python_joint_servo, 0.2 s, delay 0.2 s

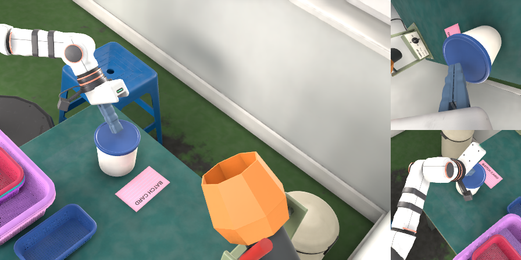R joints 17 27 77 -2 -63 -45, 517 -478 136, 47 -47 -74, -52 53 -67, 0. Torso joints 817. Camera 565 -1288 1059, 12 66 -74, 99 -4 13
arm.servo_j([0.293, 0.477, 1.341, -0.037, -1.097, -0.788])
arm.gripper.move(0.000)
torso.move(0.817)

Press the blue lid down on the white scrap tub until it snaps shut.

arm.servo_j([0.040, 0.478, 1.758, -0.077, -1.293, -0.675])
arm.gripper.move(0.080)
